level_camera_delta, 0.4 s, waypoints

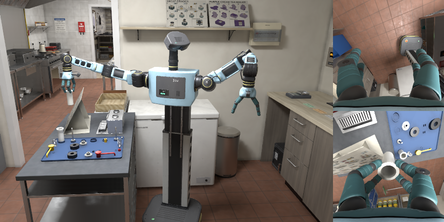R -673 464 1864, 0 100 0, -13 0 -99, 25, tips 19 -20 130, 19 21 131, -19 23 131, -19 -23 131. L 426 452 1389, 0 100 0, -96 0 28, 112, tips 19 66 131, 19 -66 131, -19 -66 131, -19 66 131. Base. Camera 820, 0 31 95, 100 -1 0

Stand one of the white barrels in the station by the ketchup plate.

R503463531501508500485t500511496i500481493m500481493r500519493 L501500500 B500500500
